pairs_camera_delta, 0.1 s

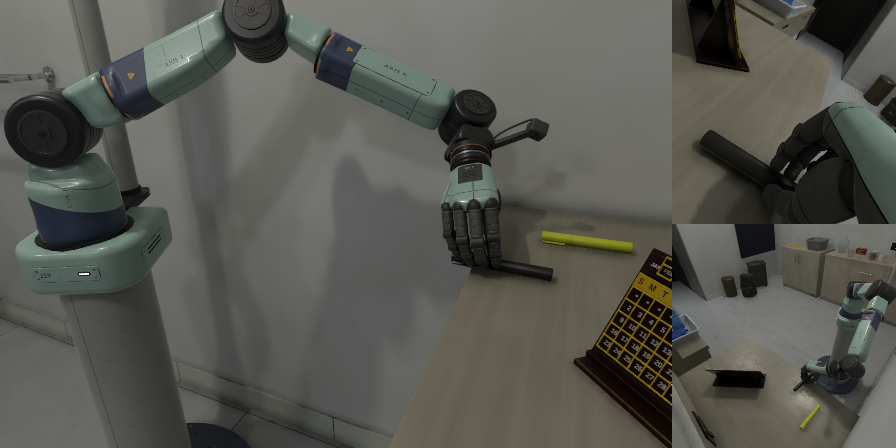R 220 46 653, 17 98 6, -36 12 -93, 11, tips 16 34 124, 21 60 125, 4 59 125, -13 57 122, -28 57 109. Camera 326, -4 -92 -39

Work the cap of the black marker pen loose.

position x=-1 y=+1 z=+1 rotation rx=+0.7 ry=+0.4 rz=-0.2 grip=-11 thumb thumb_x=+3 thumb_y=+32 thumb_z=-14 index index_x=-1 index_y=-17 index_z=-6 middle middle_x=+0 middle_y=-9 middle_z=-4 ring ring_x=+1 ring_y=-5 ring_z=-1 little little_x=+0 little_y=+0 little_z=+0
